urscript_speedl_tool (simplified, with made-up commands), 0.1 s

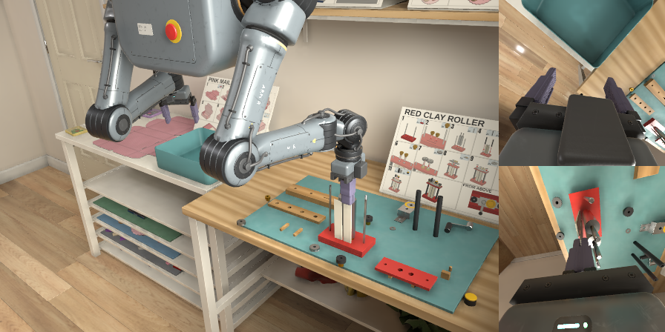R 219 614 1053, 2 100 2, 65 -3 76, 2. L -273 517 1512, 6 97 25, 98 -1 -19, 94. Base. Camera 783, -3 43 90, 100 7 0

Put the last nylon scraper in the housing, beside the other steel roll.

right: speedl(in_tool([0.000, 0.000, 0.000, 0.00, 0.00, 0.00]), a=5)
right: rq_move(209)
left: speedl(in_tool([0.000, 0.000, 0.000, 0.00, 0.00, 0.00]), a=5)
left: rq_move(0)
set_base([0.000, 0.000, 0.00])
